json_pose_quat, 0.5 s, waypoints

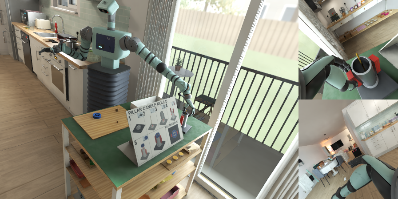R 370 -324 330, 72 66 -20, 68 -73 3, 81, tips 13 -10 103, 18 89 104, 3 90 105. L 184 824 105, 21 -13 -97, -17 -98 10, 28, tips 13 -19 105, 20 -59 105, 5 -59 105. Base. Camera 1422 911 723, -87 -28 -42, -37 92 16
{"right": {"position": [0.370, -0.324, 0.330], "rotation": [0.220, -0.720, -0.290, -0.591], "gripper": 0.081, "thumb": [0.013, -0.010, 0.103], "index": [0.018, 0.089, 0.104], "middle": [0.003, 0.090, 0.105]}, "left": {"position": [0.184, 0.824, 0.105], "rotation": [0.058, 0.989, -0.080, 0.112], "gripper": 0.028, "thumb": [0.013, -0.019, 0.105], "index": [0.020, -0.059, 0.105], "middle": [0.005, -0.059, 0.105]}, "base": [0.000, 0.000, 0.000]}

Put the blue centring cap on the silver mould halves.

{"right": {"position": [0.370, -0.325, 0.330], "rotation": [0.220, -0.719, -0.290, -0.591]}, "left": {"position": [0.170, 0.808, 0.145], "gripper": 0.030, "thumb": [0.013, -0.018, 0.105], "index": [0.020, -0.061, 0.105], "middle": [0.005, -0.060, 0.105]}, "base": [0.000, 0.000, -0.001]}
